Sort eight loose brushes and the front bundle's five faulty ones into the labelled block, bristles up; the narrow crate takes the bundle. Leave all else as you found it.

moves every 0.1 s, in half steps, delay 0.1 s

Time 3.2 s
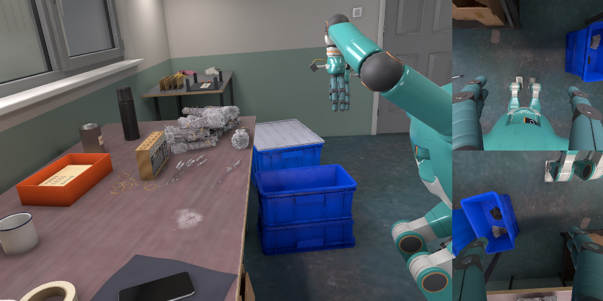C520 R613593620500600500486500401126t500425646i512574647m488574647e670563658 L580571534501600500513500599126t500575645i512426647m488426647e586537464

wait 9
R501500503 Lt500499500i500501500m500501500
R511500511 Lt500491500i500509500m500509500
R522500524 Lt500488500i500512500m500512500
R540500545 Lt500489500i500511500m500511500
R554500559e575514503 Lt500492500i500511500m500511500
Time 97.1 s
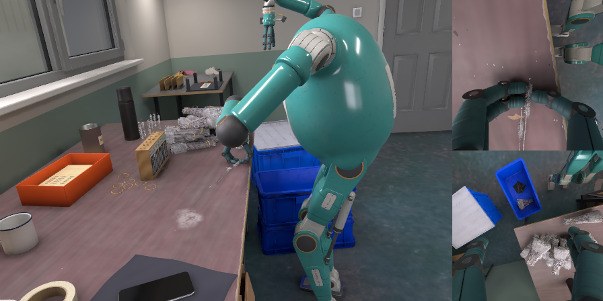C520 R548533701500600500468500405126t500425646i512574647m488574647e616505705 L498633564500600500591501459005t500513628i512490629m488490629e494575489

hold
L511492494
L516478492
L507458494502498501500t500495498i500505498m500505498
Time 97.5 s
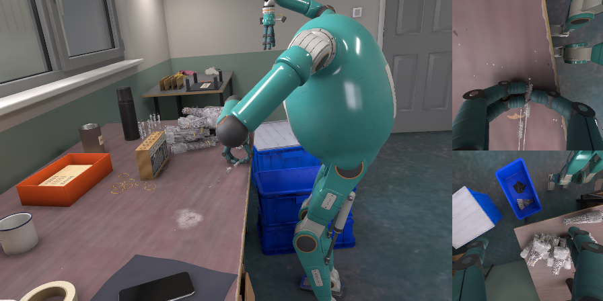C520 R548533701500600500468500405126t500425646i512574647m488574647e616505705 L499632563500600500591500459005t500512628i512490630m488490630e494575489

L493446501506496502500
L480442507516486509500
L467444512526478515500
L455438514535472519500
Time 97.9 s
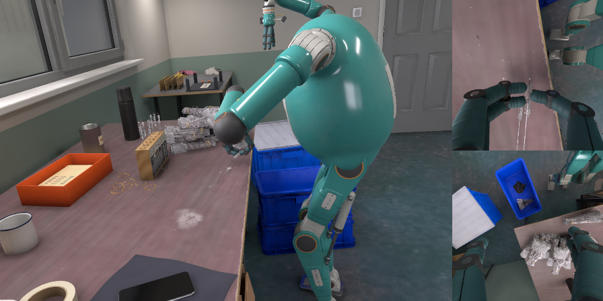C520 R548533701500600500468500405126t500425646i512574647m488574647e616505705 L497620564495599508594508466004t500513629i512491630m488491630e493571484

L449432518539468520500t500494497i500505498e510480454
L447428519541466521500
L447430519540466523500
L444428520542466524500
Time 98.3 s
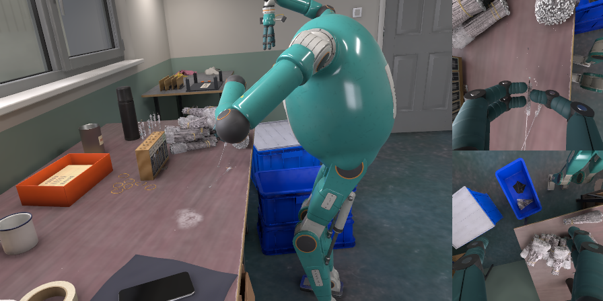C520 R548533701500600500468500405126t500425646i512574647m488574647e616505705 L485605568474591532596529495003t500512629i512491630m488491630e496568476

L447430519540466523500
L453436520537470520500e531544504
L461446521534476518500e567610543
L461450516532476517500e595644578
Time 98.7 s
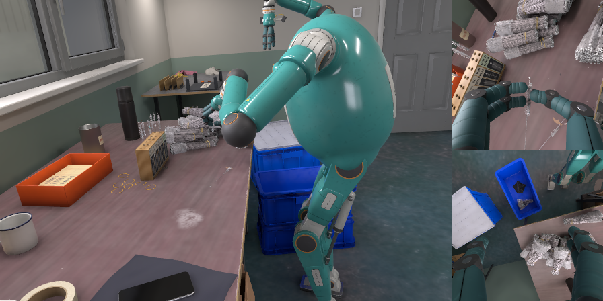C520 R548533701500600500468500405126t500425646i512574647m488574647e616505705 L474590573451573547587541526003t500512629i512491630m488491630e504579478

L453448513533468520500e585614583
L448440515537464522500e553562565
L446440521540464523500e532538554
L444444525542466524500
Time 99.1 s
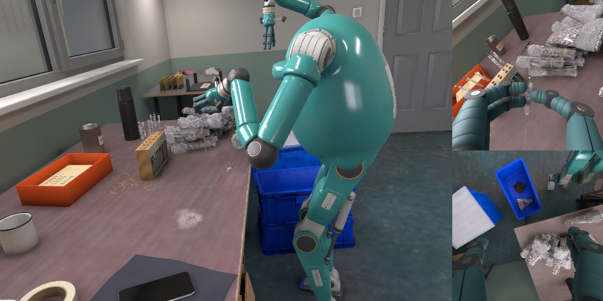C520 R548533701500600500468500405126t500425646i512574647m488574647e617505705 L463577577430552550571542556003t500512629i512491630m488491630e517596493

L444446527542466524500
L441446528541466526500
L438450529539464525500e521522580
L437456528540464523500e519514586
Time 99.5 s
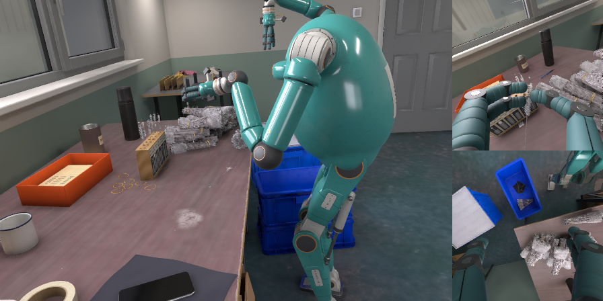C520 R548533701500600500468500405126t500425646i512574647m488574647e616505705 L449565582412523541546531583003t500512629i512491630m488491630e521602509

L439464527540468523500e521510585
L445472523537470522500e523506581
L451480519530474517500e515500573
L455486516524480514500e506494559
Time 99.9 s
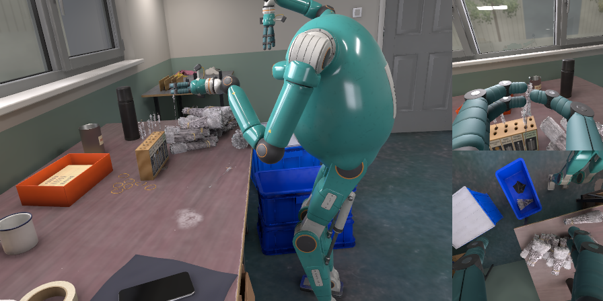C520 R548533701500600500468500405126t500425646i512574647m488574647e616505705 L436557587402499522521511597003t500512629i512491630m488491630e525603527

L462496513517486511500e502492542
L471502507512490507500e499494528
L486502503
L496502500502498501500
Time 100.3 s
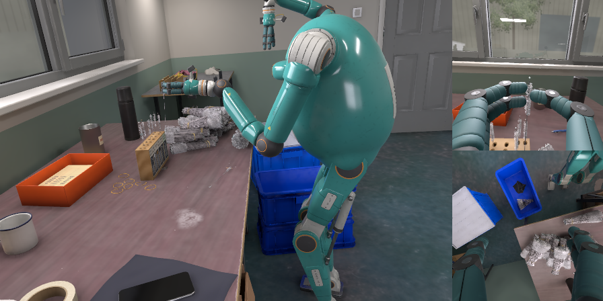C520 R548533701500600500468500405126t500425646i512574647m488574647e616505705 L429556589401490511511500599003t500512629i512492630m488491630e525602533

hold
hold
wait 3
L499500497
hold
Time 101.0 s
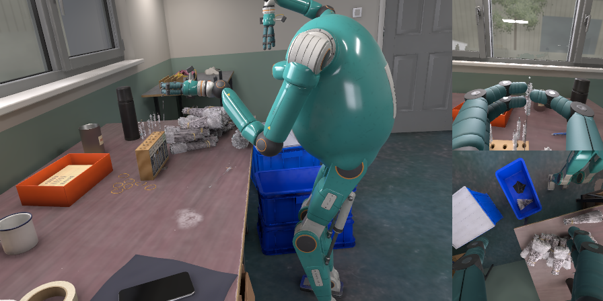C520 R548533701500600500468500405126t500425646i512574647m488574647e616505705 L429556589401490511511500599003t500512629i512492630m488491630e525602533

hold
hold
L491504501501498503500
L484506502500498504500t500494496m500503499
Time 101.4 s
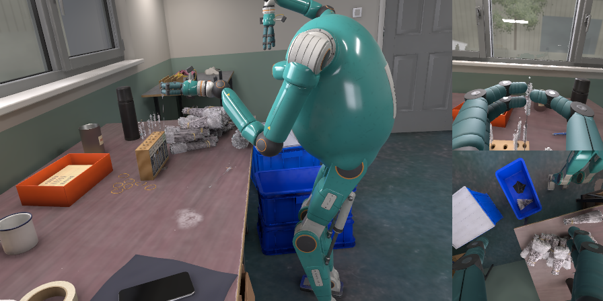C520 R548533701500600500468500405126t500425646i512574647m488574647e616505705 L428556589401489510510500599003t500512629i512491630m488491630e525602533

L486508503
L493508501
L497510501
L498512499
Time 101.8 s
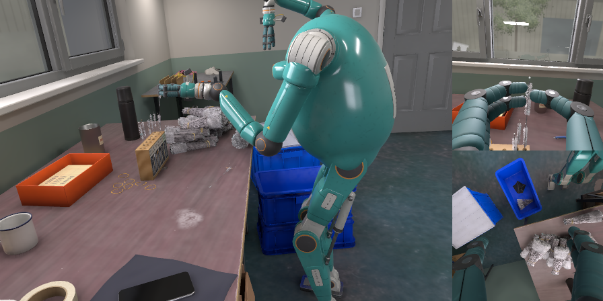C520 R548533701500600500468500405126t500425646i512574647m488574647e616505705 L426558589401488510510500599003t500512629i512491630m488491630e524602533

L498512499
L498512499
L500508500
hold
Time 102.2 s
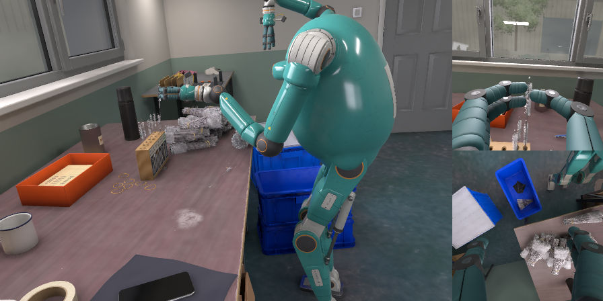C520 R548533701500600500468500405126t500425646i512574647m488574647e616505705 L425560589401488510510500600003t500512629i512491630m488491630e525602533

hold
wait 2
L497516501
L495532502499500497500
L493542501e505504489
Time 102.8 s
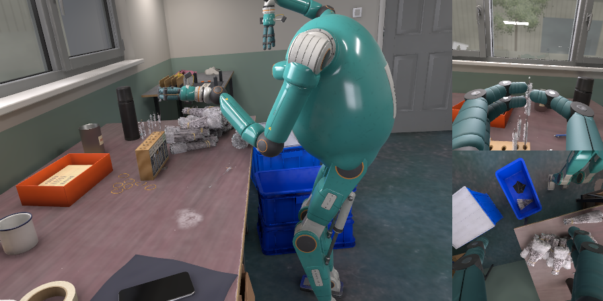C520 R548533701500600500468500405126t500425646i512574647m488574647e616505705 L425563589401488510510500599003t500512629i512491630m488491630e526603533

L491544501500500496500
L492548499
L493548501500500496500
L493546501
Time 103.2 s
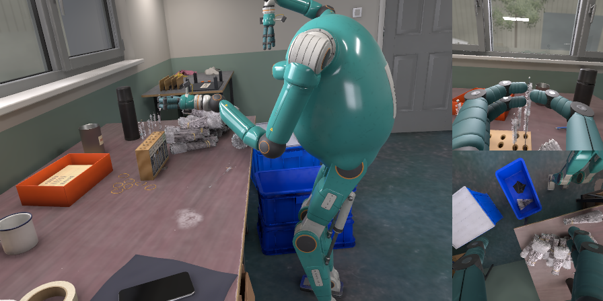C520 R548533701500600500468500405126t500425646i512574647m488574647e616505705 L424573589401491510510500599003t500512629i512491630m488491630e528603531

L493546501500500496500
L494546500
L496542500499500497500e501502492
L497532501499500497500
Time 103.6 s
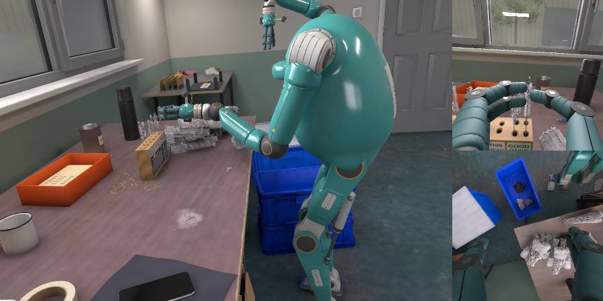C520 R548533701500600500468500405126t500425646i512574647m488574647e616505705 L422582589401493510510500600003t500512629i512491631m488491630e529604531

L499520502t500495497m500502499
L500510500t500498499i500502499m500501500
L503504499t500501500i500499500m500499500
Lt500502500i500498500m500498500
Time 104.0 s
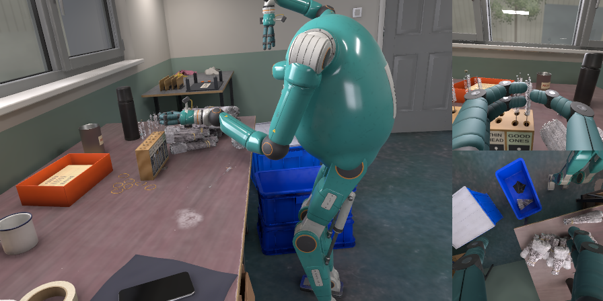C520 R548533701500600500468500405126t500425646i512574647m488574647e616505705 L422586590401494510510500600003t500512629i512491631m488491630e529604530

Lt500504500i500496500m500496500
Lt500505500i500494500m500495500
Li500494500m500494500
hold
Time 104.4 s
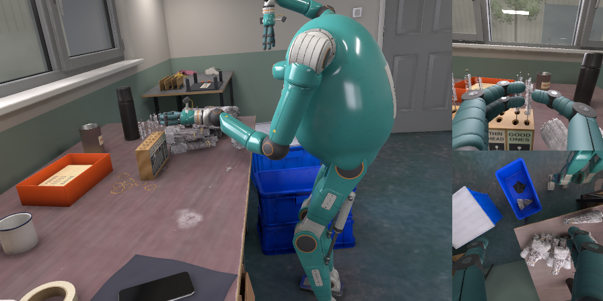C520 R548533701500600500468500405126t500425646i512574647m488574647e616505705 L422586590401494510510500600012t500516629i512487631m488487630e530604530

hold
L503498499
L518496499
L536496496
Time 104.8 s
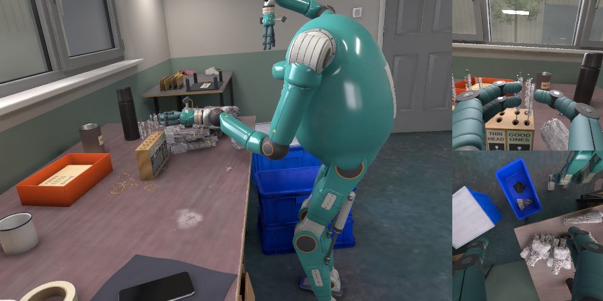C520 R548533701500600500468500405126t500425646i512574647m488574647e616505705 L423586589401494510510500600017t500518629i512484631m488484630e531605530

L547498491498502499500
L548498488496504498500i500499500
L545500480488510493500e526512457
L543502474479518487500e512508434
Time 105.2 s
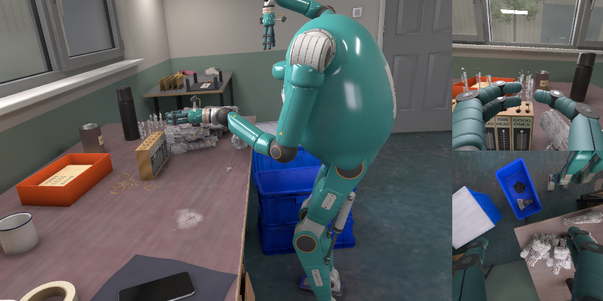C520 R548533701500600500468500405126t500425646i512574647m488574647e616505705 L433586588401496513512502599017t500518629i512483631m488484630e538607524

L545506469472526484500e496502410
L549508464466528482500e483494394
L550512462465530479500
L550510462465532479500
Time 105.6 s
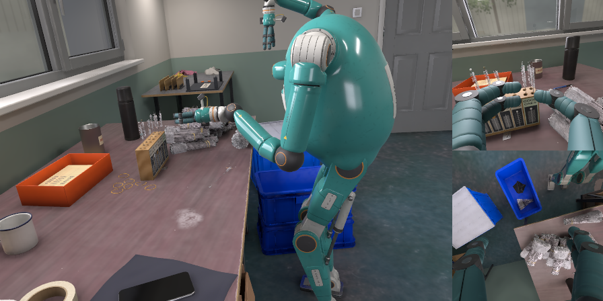C520 R548533701500600500468500405126t500425646i512574647m488574647e616505705 L443587581406514530532520592017t500518629i512483631m488484630e536606503

L550512462465532479500
L549510464463530478500e452454407
L549510464463530478500e449446414
L549512466465530479500e452440422
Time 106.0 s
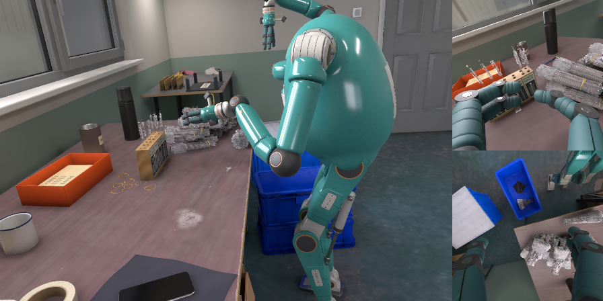C520 R548533701500600500468500405126t500425646i512574647m488574647e616505705 L455590573418538544556536574017t500518629i512483631m488484630e527597482

L547516465465530479500e455438432
L544518466465532479500
L543524468466530477500
L542526467464530477500
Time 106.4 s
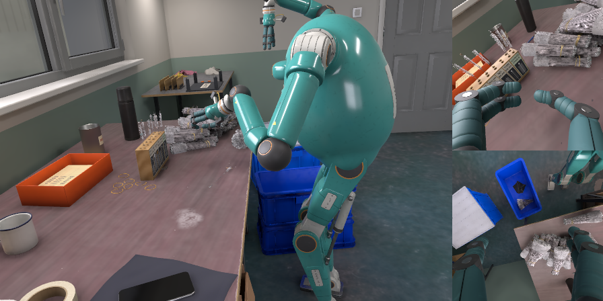C520 R548533701500600500468500405126t500425646i512574647m488574647e616505705 L466595566437561548577542549017t500518629i512483631m488484630e518584469

L542532467462532478500
L542540467460536477500
L539546468459536474500
L536550470459536474500
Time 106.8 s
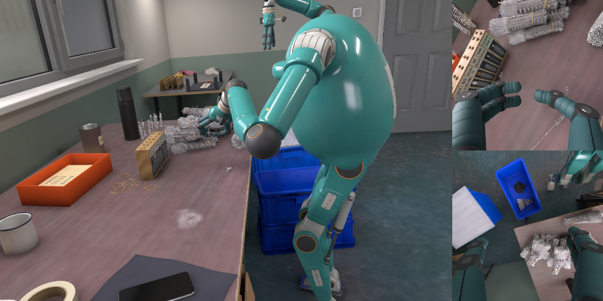C520 R548533701500600500468500405126t500425646i512574647m488574647e616505705 L476603558460583540592536516017t500518629i512483631m488484630e510572464

L536554470459536474500
L534556471459534474500
L532552474462532478500
L529548477465530479500
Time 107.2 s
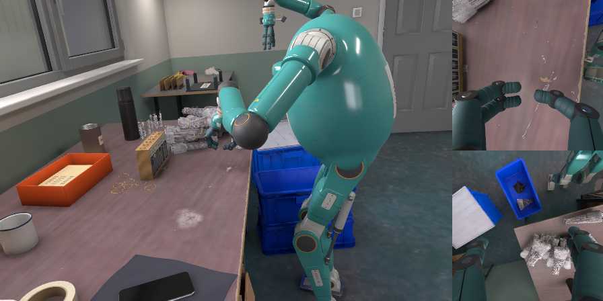C520 R548533701500600500468500405126t500425646i512574647m488574647e616505705 L484614551486597519597518482017t500518629i512483631m488484630e503569468

L523538481473524482500
L516528487479516487500
L512518492488510493500
L506510496493506497500
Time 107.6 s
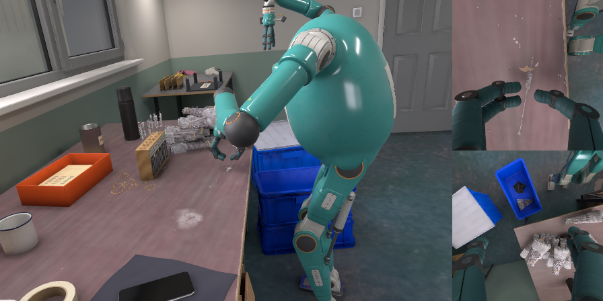C520 R548533701500600500468500405126t500425646i512574647m488574647e616505705 L489622547499600502594502465017t500518629i512483631m488484630e500569473

L503504497
hold
L500500500
hold
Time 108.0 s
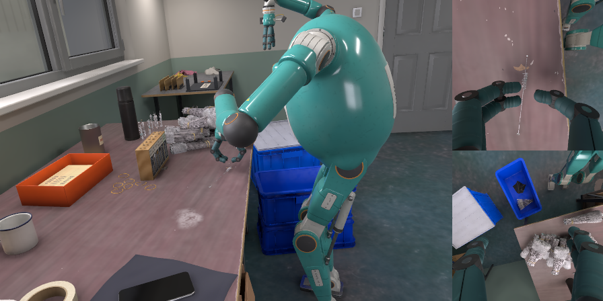C520 R548533701500600500468500405126t500425646i512574647m488574647e616505705 L490623546500600500593500463017t500518629i512483631m488484630e500570473

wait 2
L497516503500504500500
L495532507500508500500
L495538507500510500500
L493536506500508500500
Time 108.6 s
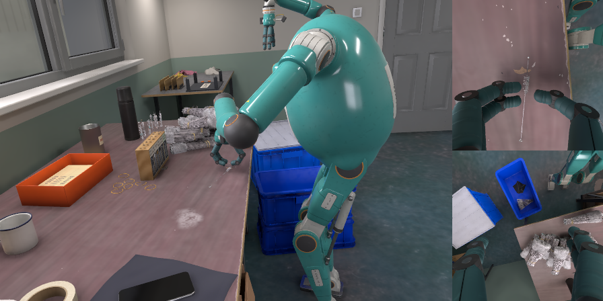C520 R548533701500600500468500405126t500425646i512574647m488574647e616505705 L489628547500600500591500459017t500518629i512483631m488484630e500572474

L497530503
L499522502
L500512500
hold
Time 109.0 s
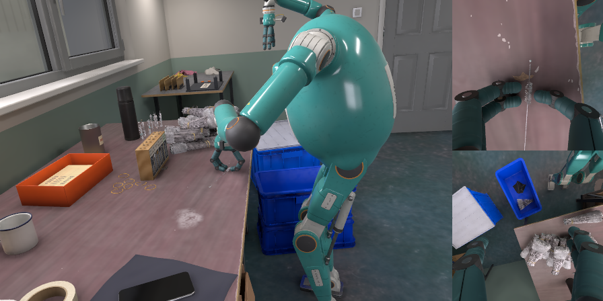C520 R548533701500600500468500405126t500425646i512574647m488574647e616505705 L488633548500600500590500457017t500518629i512483630m488484630e501573475

Lt500500501m500499501
Lt500497501i500503501m500503501
Lt500496501i500504501m500504501
Lt500496501
Lt500497500i500505500m500505500
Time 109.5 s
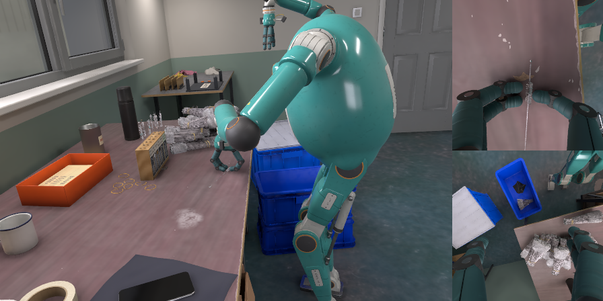C520 R548533701500600500468500405126t500425646i512574647m488574647e616505705 L488633548500600500590500457010t500514629i512486630m488487630e501573475

Lt500497500i500505500m500505500
Li500505500
Lt500502500i500499500m500499500
Lt500499499i500501499m500501499
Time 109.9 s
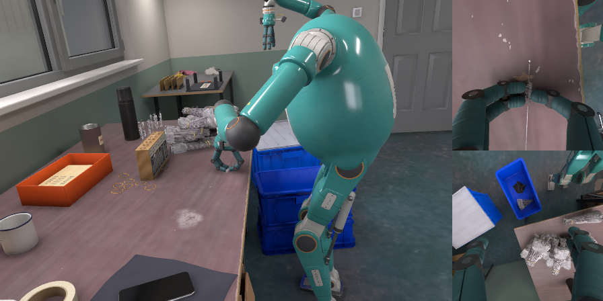C520 R548533701500600500468500405126t500425646i512574647m488574647e616505705 L488633548500600500590500457006t500513629i512489630m488490630e501573475

Lt500497498i500502498m500502498
Lt500495498i500504499m500504499
hold
hold
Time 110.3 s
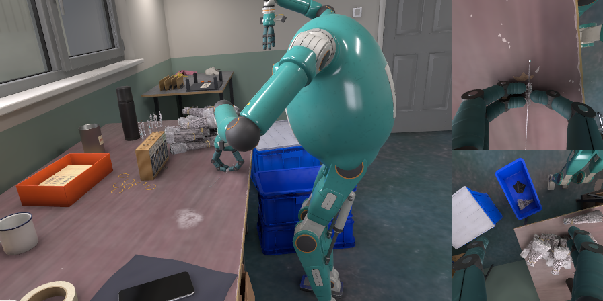C520 R548533701500600500468500405126t500425646i512574647m488574647e616505705 L488633548500600500590500457005t500512628i512490629m488490629e501573475

L501482498t500495498i500504499m500504499
L499460497
L490446498507496503500i500504498m500504498
L484444498516488509500t500495498m500505498
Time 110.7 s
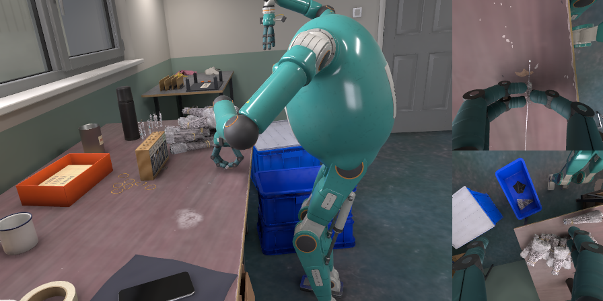C520 R548533701500600500468500405126t500425646i512574647m488574647e616505705 L487626548499600502591502458003t500512628i512491630m488491630e500570473

L470442494525478513500
L460440492534472518500i500504499
L452438491541466521500
L450434490545464523500
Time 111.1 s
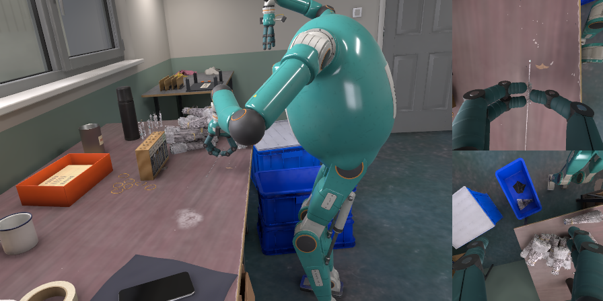C520 R548533701500600500468500405126t500425646i512574647m488574647e616505705 L479613547483596523596521481003t500512629i512491630m488491630e507564461

L449432492544464525500
L449432492544464525500
L449432492544464525500
L449432492544464525500
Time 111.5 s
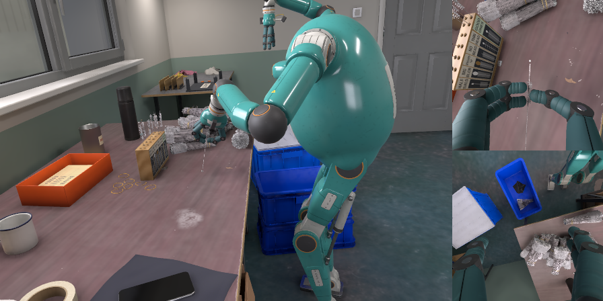C520 R548533701500600500468500405126t500425646i512574647m488574647e616505705 L467597546458579544590539516003t500512629i512491630m488491630e519561451

L448436494544464525500
L448438496544464525500e550558510
L450440495542464524500e546572525
L448442494544462525500t500494497i500505498m500505498e543586544
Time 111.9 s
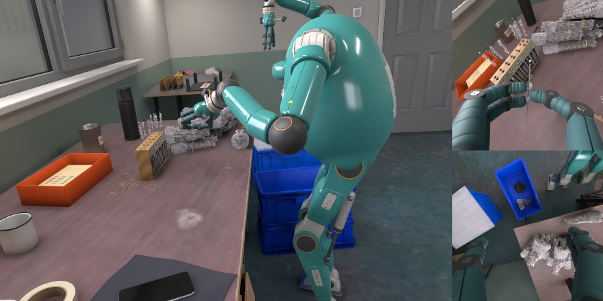C520 R548533701500600500468500405126t500425646i512574647m488574647e616505705 L455583545432553551573543553003t500512629i512491630m488491630e530573453

L448446496544462525500e539594564
L445448497544464525500
L442450498544464525500
L441458497542464524500
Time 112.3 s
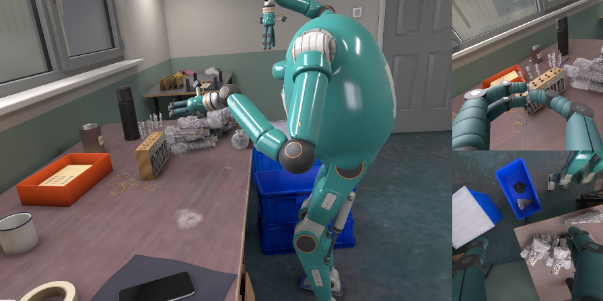C520 R548533701500600500468500405126t500425646i512574647m488574647e616505705 L443571544412523542547532582003t500512629i512491630m488491630e536592469

L440460499542464524500
L442468500540464523500
L448478500535470519500e512544635
L454486502528476516500e504526616
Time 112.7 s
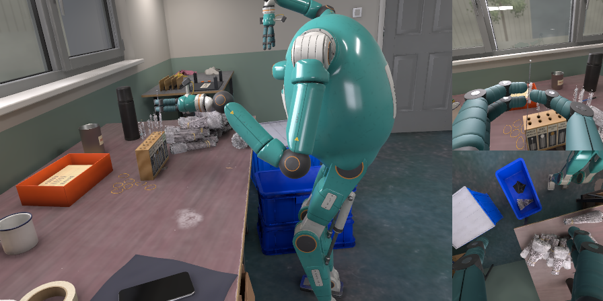C520 R548533701500600500468500405126t500425646i512574647m488574647e616505705 L430563543402498521521510597003t500512629i512491630m488491630e539606498

L460494503521480513500e500514593
L468500504516486509500e501506572
L481502503e501502539
L496502500502498501500e501500513
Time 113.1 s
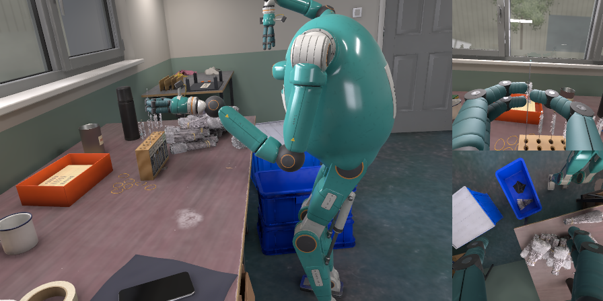C520 R548533701500600500468500405126t500425646i512574647m488574647e616505705 L423562543401490510510500599003t500512629i512491630m488491630e539608514

hold
hold
hold
L483494504
L466490508
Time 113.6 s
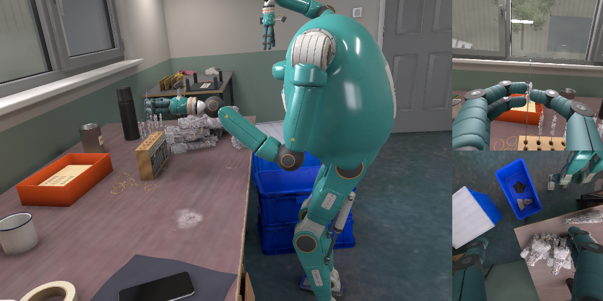C520 R548533701500600500468500405126t500425646i512574647m488574647e616505705 L422562543401490510510500599003t500512629i512491630m488491630e537608514

L466492508498500499500
L476500505
L488506502
L496510500
